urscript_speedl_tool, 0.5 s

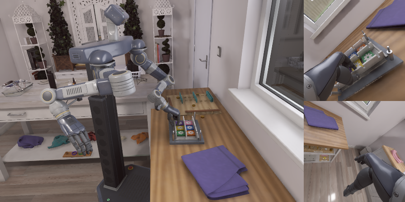R -328 501 726, 0 100 0, 79 0 -61, 96, tips 15 -12 123, 21 106 124, 4 106 125, -13 107 122, -28 104 102. L 116 690 1188, 9 100 -1, -99 9 12, 5, tips 15 -31 124, 16 -59 126, 6 -44 67, -10 -41 60, -22 -41 54. Base. Camera 755, -2 40 92, 100 5 0

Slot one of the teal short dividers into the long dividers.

speedl(in_tool([0.000, 0.000, 0.000, 0.00, 0.00, 0.00]), a=5) # right
rq_move(0) # right
set_thumb([0.000, 0.000, 0.000]) # right
set_index([0.000, 0.000, 0.000]) # right
set_middle([0.000, 0.000, 0.000]) # right
set_ring([0.000, 0.000, 0.000]) # right
set_little([0.000, 0.000, 0.000]) # right
speedl(in_tool([0.000, -0.006, -0.052, 0.00, 0.00, 0.00]), a=5) # left
rq_move(238) # left
set_thumb([0.000, 0.000, 0.000]) # left
set_index([0.000, 0.000, 0.000]) # left
set_middle([0.000, 0.001, 0.007]) # left
set_ring([0.000, 0.001, 0.008]) # left
set_little([0.000, 0.002, 0.007]) # left
set_base([0.000, 0.000, 0.000])
